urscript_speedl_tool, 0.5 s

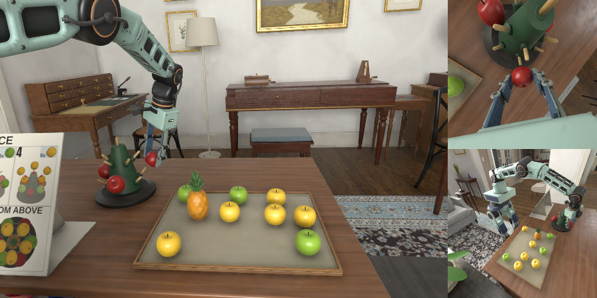R -245 310 854, -30 94 15, -73 -33 60, 50. Base. Camera 417, -2 33 94, 100 5 0

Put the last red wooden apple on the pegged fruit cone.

speedl(in_tool([0.009, 0.005, 0.013, 0.00, 0.02, 0.01]), a=5)
rq_move(177)
set_base([0.000, 0.000, 0.000])
